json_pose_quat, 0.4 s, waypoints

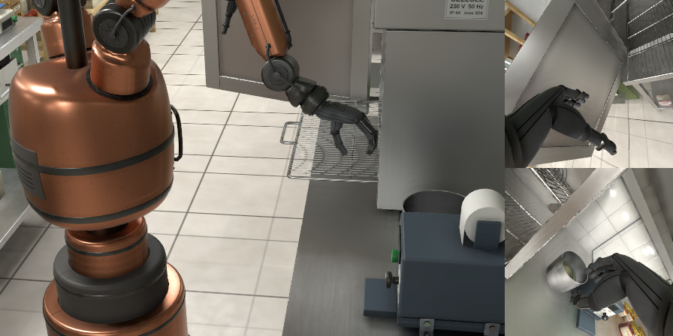R 265 -673 132, 15 -24 -96, 54 -79 29, 43, tips 13 12 104, 18 67 105, 3 68 105, -10 68 102. L 427 -49 207, 0 0 -100, -100 0 0, 81, tips 13 10 103, 18 -89 104, 3 -89 105, -11 -90 102. Camera -740 -1705 822, 52 72 -46, 80 -60 -2
{"right": {"position": [0.265, -0.673, 0.132], "rotation": [0.140, 0.946, 0.291, 0.038], "gripper": 0.043, "thumb": [0.013, 0.012, 0.104], "index": [0.018, 0.067, 0.105], "middle": [0.003, 0.068, 0.105], "ring": [-0.010, 0.068, 0.102]}, "left": {"position": [0.427, -0.049, 0.207], "rotation": [0.000, 0.707, -0.707, 0.000], "gripper": 0.081, "thumb": [0.013, 0.010, 0.103], "index": [0.018, -0.089, 0.104], "middle": [0.003, -0.089, 0.105], "ring": [-0.011, -0.090, 0.102]}}

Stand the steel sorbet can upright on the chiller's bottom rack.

{"right": {"position": [0.294, -0.754, 0.083], "rotation": [0.141, 0.945, 0.291, 0.038], "thumb": [0.013, 0.011, 0.104], "ring": [-0.010, 0.069, 0.102]}, "left": {"position": [0.427, -0.049, 0.206]}}
